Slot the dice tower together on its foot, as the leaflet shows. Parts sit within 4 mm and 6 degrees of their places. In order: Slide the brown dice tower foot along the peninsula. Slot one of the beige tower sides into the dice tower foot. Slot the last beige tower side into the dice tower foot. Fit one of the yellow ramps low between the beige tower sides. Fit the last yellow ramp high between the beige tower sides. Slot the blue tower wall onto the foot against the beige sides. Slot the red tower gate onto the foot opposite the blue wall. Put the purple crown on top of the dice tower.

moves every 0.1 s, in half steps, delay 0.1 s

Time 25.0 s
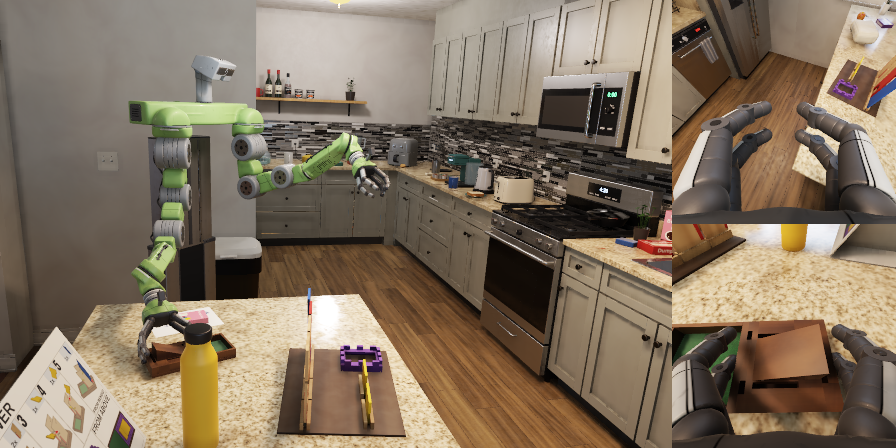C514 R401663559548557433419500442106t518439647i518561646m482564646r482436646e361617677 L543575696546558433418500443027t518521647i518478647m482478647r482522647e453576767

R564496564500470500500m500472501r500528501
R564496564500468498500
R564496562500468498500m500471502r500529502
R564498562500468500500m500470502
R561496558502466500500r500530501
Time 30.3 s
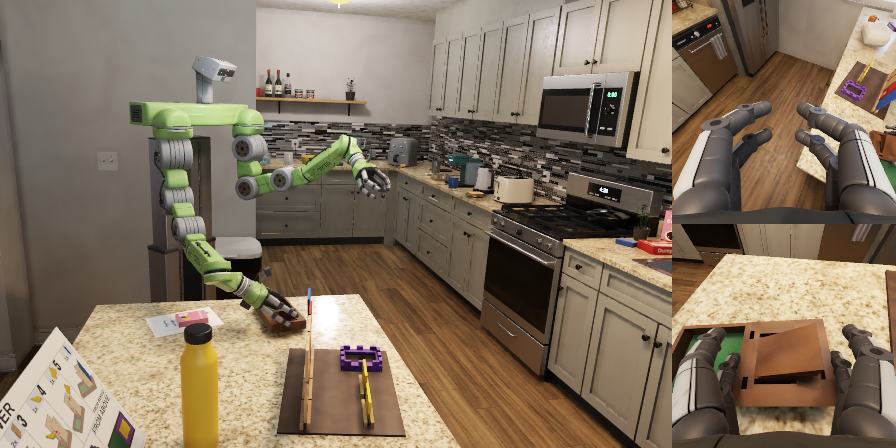C514 R466659619575558532539500408126t518426647i518573646m482562651r482439651e380611666 L546578704552557436423499436027t518521647i518478647m482478647r482522647e451580770

R482434504502496498500m500508498r500491497 L517526606496468500500
R504428518502492496500t500506500i500493500m500509495r500488495 L521526605496468500500
R527424533504490494500t500512500i500488501m500504495r500493495 L523528603498468500500
R545422543504488494500t500513500i500488500m500499496r500501496 L523528601498466500500
R549420547504486494500t500513500i500488500m500494498r500506498 L523526603496466500500
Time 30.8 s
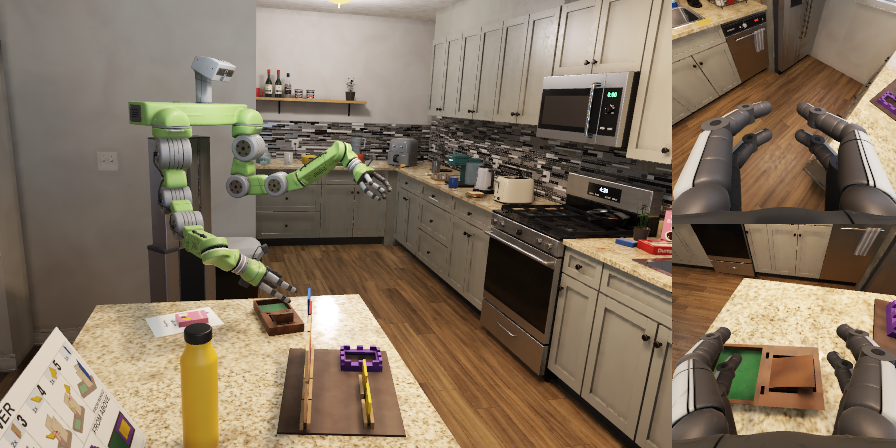C514 R467640624575555537544500410114t518435647i518565647m482561648r482438648e379607666 L551584732568555451443497418027t518521647i518478647m482478647r482522647e444587778

R547416549504486492500t500510500i500489500m500491499r500508499 L521526605496466500500
R545416549506486492500i500489500m500489500r500510500 L519524605498464500500
R545416549506486492500t500505500i500488500m500488500r500511500 L519524603498464500500
R545416549506486492500t500505500i500489500m500488500r500511500 L519524603498464500500
R545418549504488492500t500506500i500488500m500488500r500511500 L521526603496464498500
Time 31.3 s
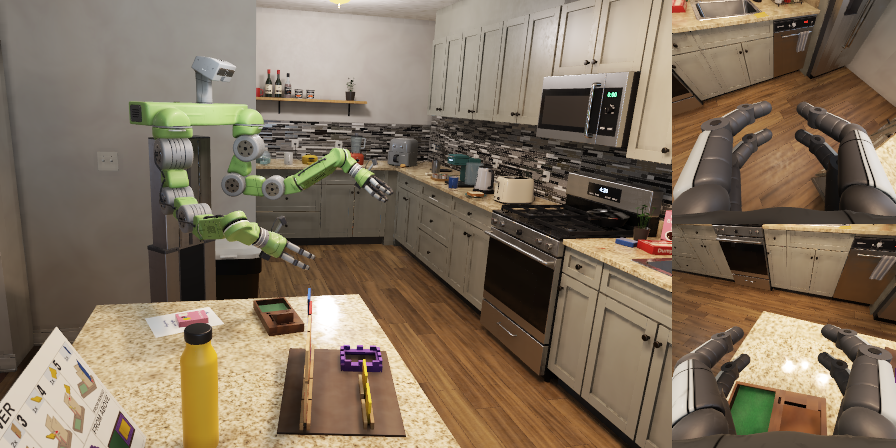C514 R481617638573548549556501417082t518449647i518546647m482546647r482452647e387598666 L558592762580554475475494403027t518521647i518478647m482478647r482522647e439592784

R545418547504488492500t500507500i500488500m500488500r500511500 L521526601496464498500
R545418547506486494500t500508500i500488500m500488500r500512500 L523528603498462500500
R545418547506486494500t500508500i500488500m500488500r500512500 L523524603498462500500
R545418547504488492500t500508500i500488500m500488500r500512500 L521524603498464500500
R543422547504488492500t500511500i500488500m500489500r500512500 L521524601496464500500
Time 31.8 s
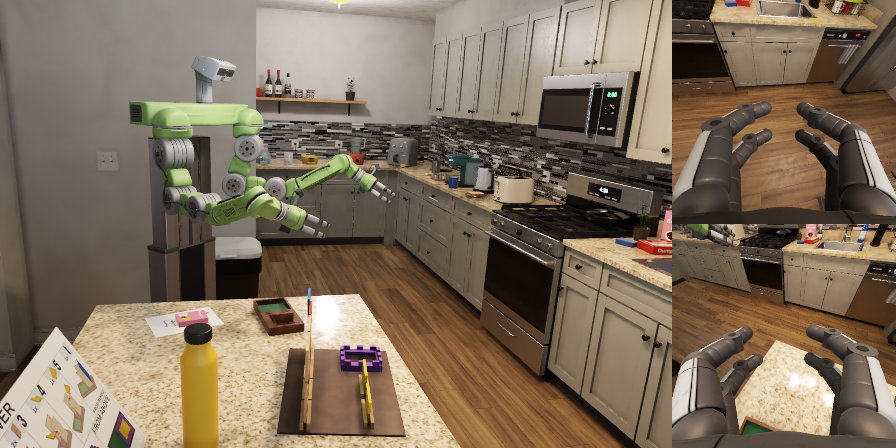C514 R492597649569542559564501423057t518459647i518531647m482531647r482467647e394591665 L565598787584554498504491400027t518521647i518478647m482478647r482522647e440594787

R535432539504490494500t500512500i500494500m500495500r500506500 L521526601496464500500
R525448529502492494500t500512500i500495500m500496500r500506500 L521524601498464498500
R514468518502496496500t500506499r500502499 L521524601498464498500
R504486508t500509497i500485495m500484495r500517495 L521524601498464500500
Rt500503500i500499500m500499500r500502500 L521524603498464500500
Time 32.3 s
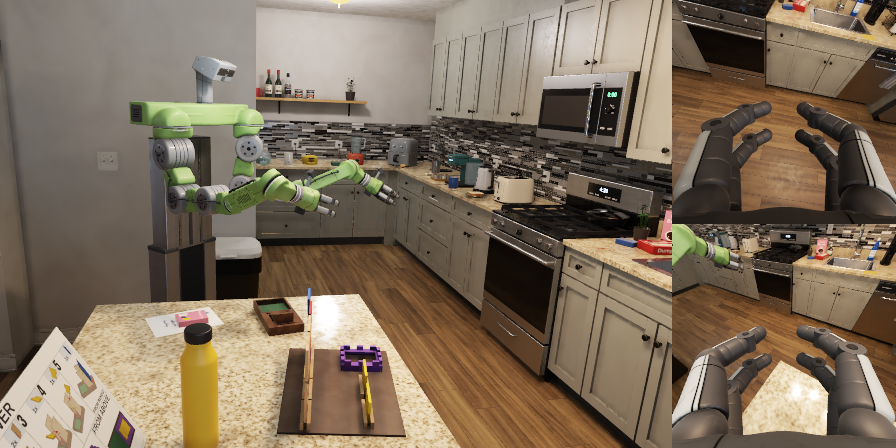C514 R499584657567538564569500428032t518474647i518522647m482522647r482477647e402583665 L571605814581554523534488407027t518521647i518478647m482478647r482522647e446595790

Rt500505499i500494498m500494498r500506498 L523522601498466500500
Rt500512497i500487495m500487495r500514495 L523522601498468498500
Rt500501500i500505501m500505501r500496501 L523524601496468498500
L522524599496468500500
Rt500494503m500512504r500488504 L522522597498470500500
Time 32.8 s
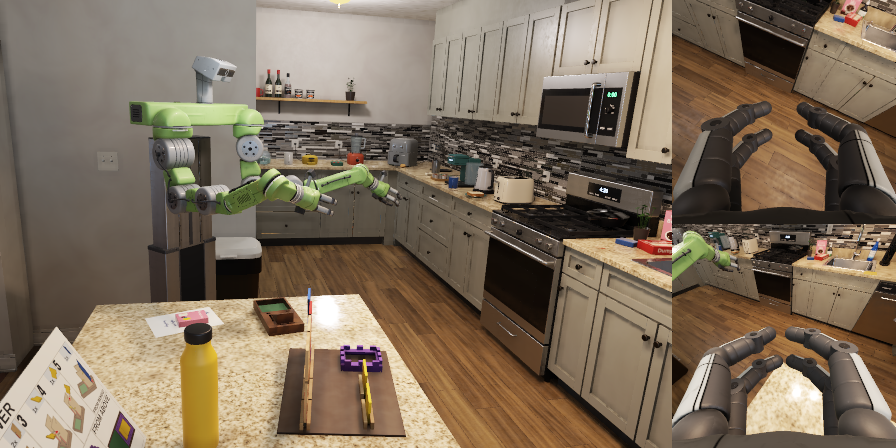C514 R499584657567538564569500428013t518483645i518512644m482512644r482488644e402583665 L577612841571555544560485421027t518521647i518478647m482478647r482522647e457593796

R496498500 L518518582498474500500
L512514562498480500500
L507504538500488500500
hold
L496496500
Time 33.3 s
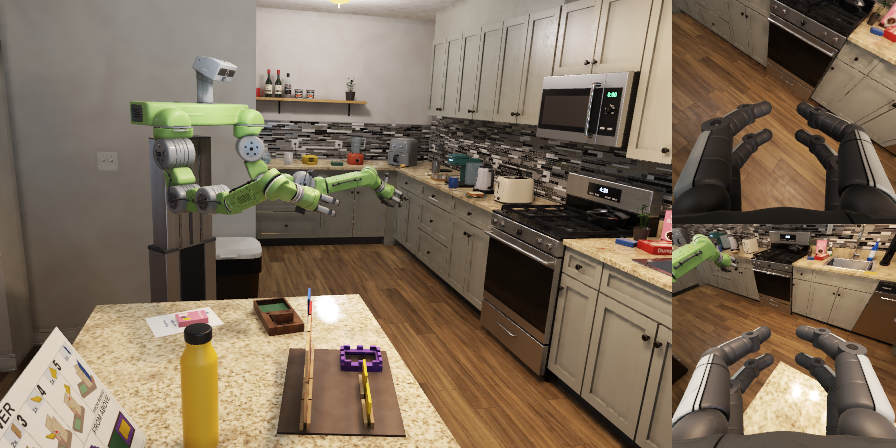C514 R500584657567538564569500428027t518478647i518521646m482521647r482479647e402583665 L582617859562556555573484434027t518521647i518478646m482478647r482522647e468588803

hold
hold
hold
hold
L498498498
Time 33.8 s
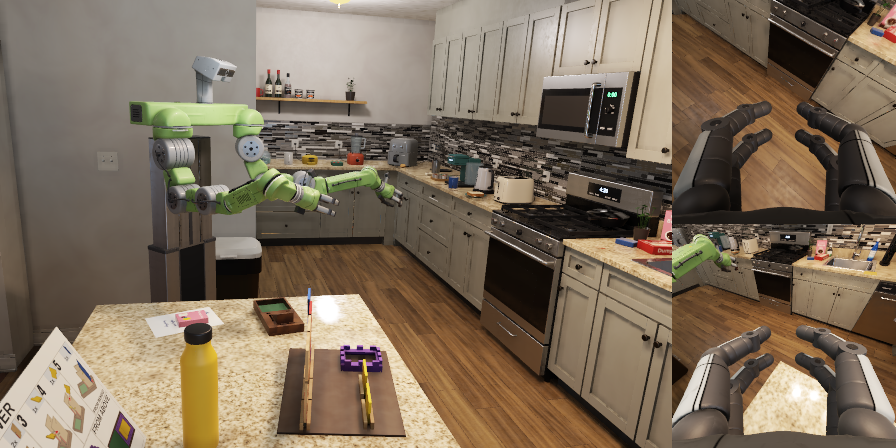C514 R499584657567538564569500428027t518478647i518521646m482521647r482479647e402583665 L581617859562556555573484433027t518521647i518478646m482478647r482522647e468588803

L496498496
hold
hold
hold
hold
B501503495
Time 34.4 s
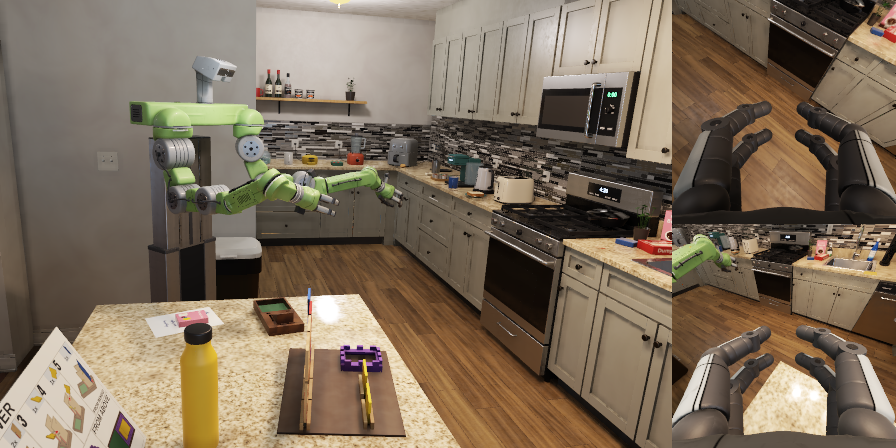C514 R499584657567538564569500428027t518478647i518521646m482521647r482479647e402583665 L581617858562556555573484433027t518521647i518478646m482478647r482522647e468588803

B503508486
B506514474
B509519464
B511523455
B513528446
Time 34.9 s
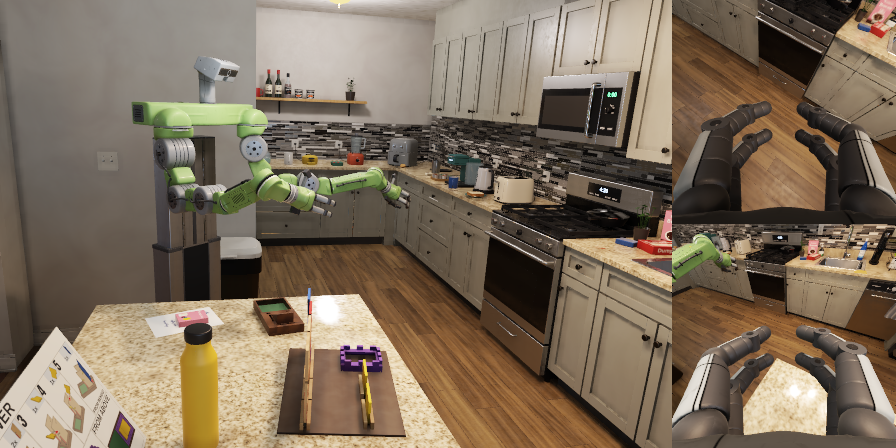C514 R496584651571537560564500423027t518478647i518521646m482521647r482479647e400583666 L591616846566556551568484429027t518521647i518478647m482478647r482522647e475588799

B516532438
B518535431
B519538426
B520540421
B522542418
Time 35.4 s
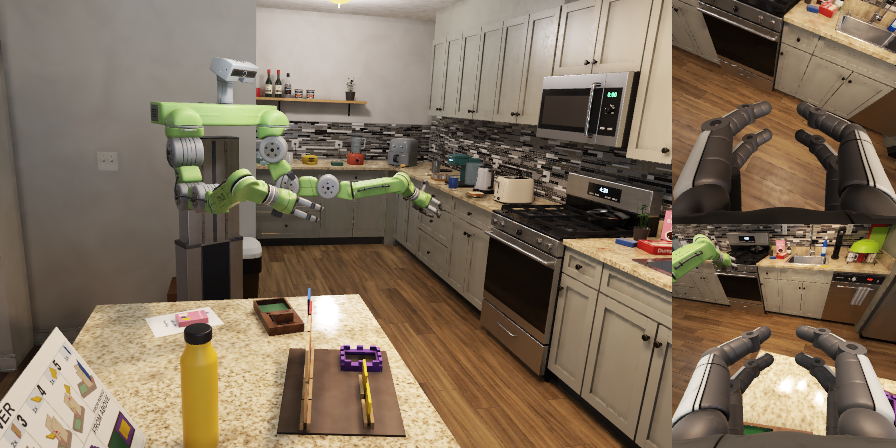C514 R487584634583538542545500411027t518478647i518521646m482521647r482479647e396583670 L623617802575556535550484415027t518521647i518478647m482478647r482522647e499588782

B522542417
B522543417
B522542417
B521540420
B519538425
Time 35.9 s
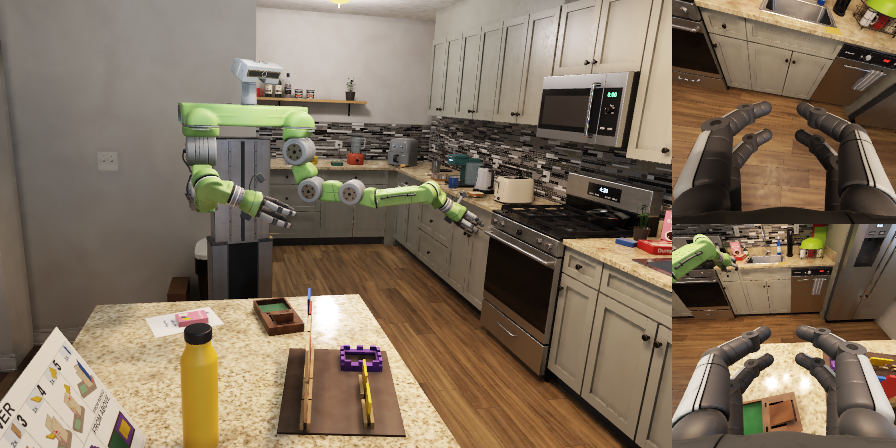C514 R465584613592538513514500401027t518478647i518521646m482521647r482479647e390583677 L650617727583556508520484403027t518521647i518478646m482478647r482522647e526588746

B518536430
B516533436
B514529444
B511524453
B509519462
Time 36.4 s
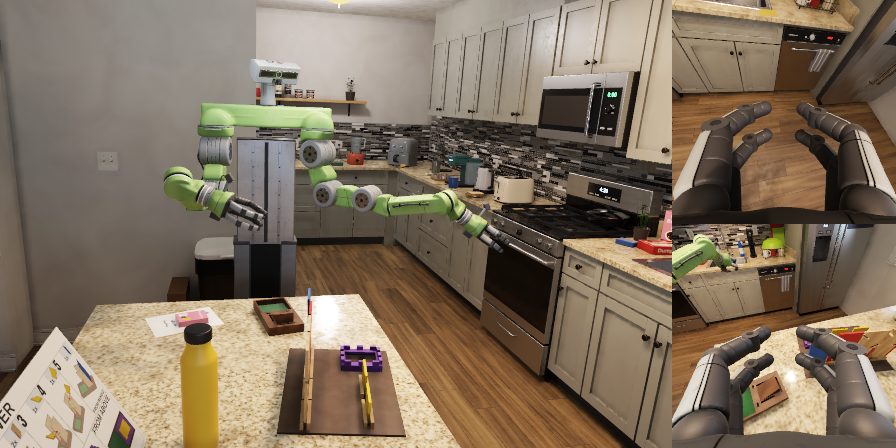C514 R448584603592538493492500400027t518478647i518521646m482521647r482479647e389583682 L652617675582556490499485401027t518521647i518478647m482478647r482522647e535588724

B507514472
B504509483
hold
B498503496
B496507492
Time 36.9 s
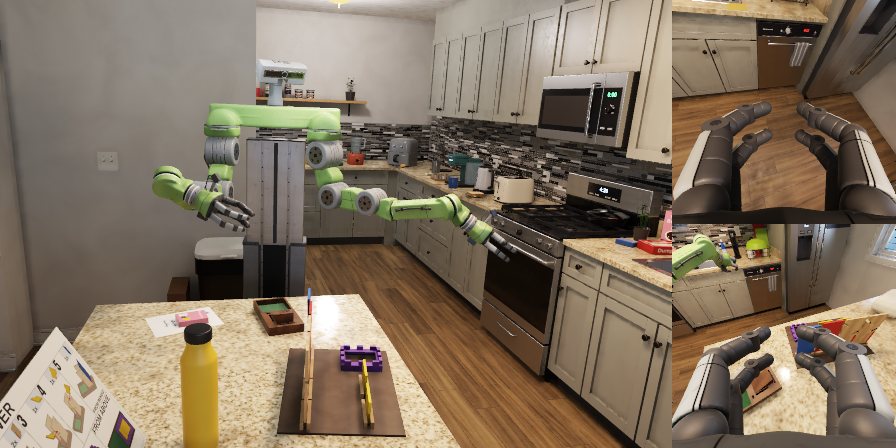C514 R440584600591538485483500401027t518478647i518521646m482521647r482479647e388583684 L650617654581556483490485402027t518521647i518478647m482478647r482522647e538588713

B492514485
B489519479
B486524474
B484529468
B482534463
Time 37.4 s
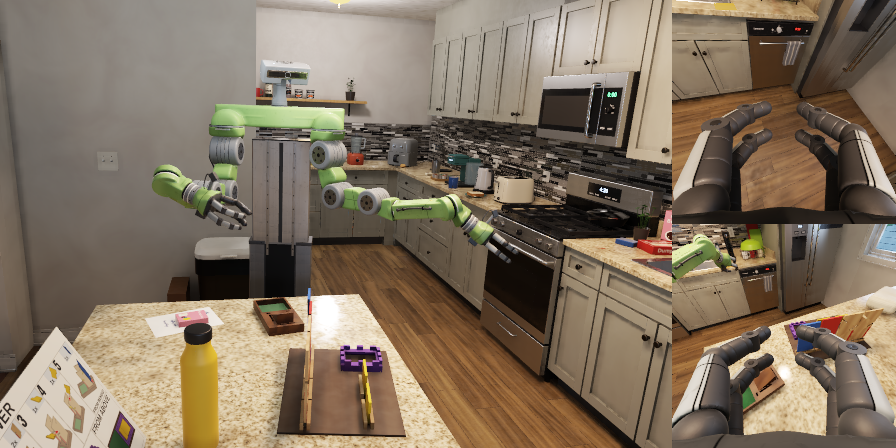C514 R437584605590538479478500403027t518478647i518521646m482521647r482479647e391583692 L650616647580556478484484402027t518521647i518478647m482478647r482522647e542588712

B479538457
B477542452
B475546448
B474550445
B472554441
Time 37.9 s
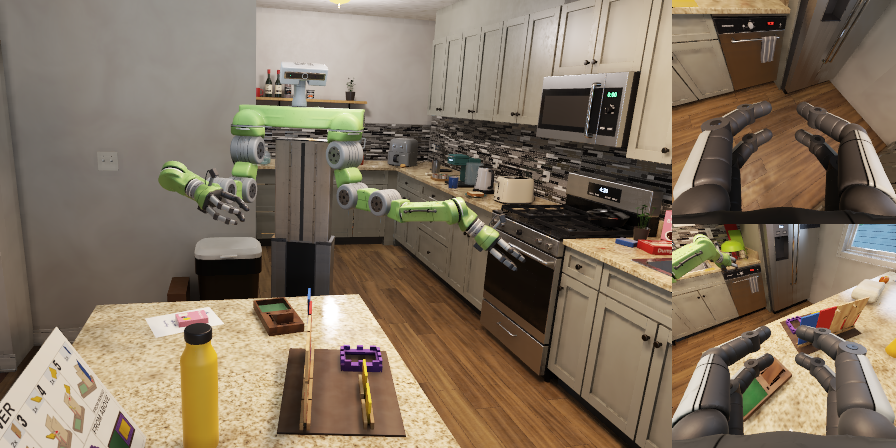C514 R432584620586538465462500407027t518478647i518521646m482521647r482479647e400583713 L649616627576556466469484406027t518521647i518478647m482478647r482522647e552588708

B470557437
B469559434
B468561431
B467563429
B467564429
